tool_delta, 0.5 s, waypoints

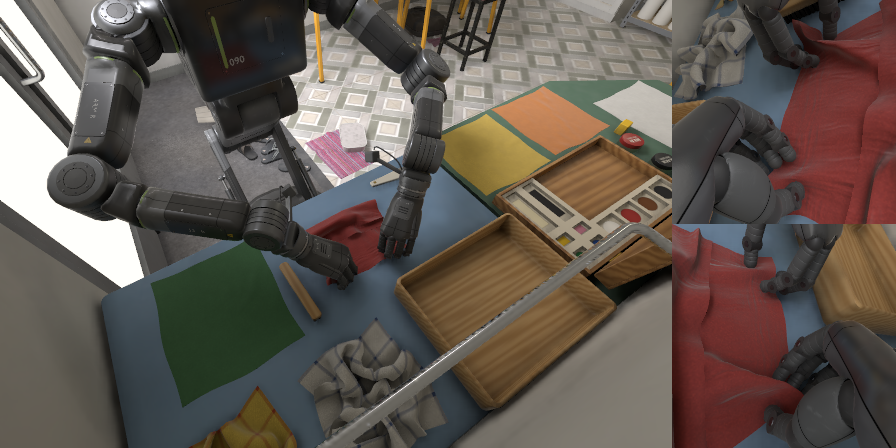R -22 649 326, 1 100 0, 100 -1 -6, 22, tips 16 32 123, 21 68 125, 4 69 125, -13 65 122, -27 67 109. L 110 649 397, -1 100 -1, 40 1 92, 20, tips 15 -31 123, 21 -65 125, 4 -67 124, -12 -64 122, -28 -66 109. Base. Camera 663, -2 82 57, 100 2 0

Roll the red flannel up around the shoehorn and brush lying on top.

R500502503500500500492t501507499i499494499m500497499r500498500l500499500 L500498503499500500502t500503500i500500500m500501500r500499500l500499500 B500500500
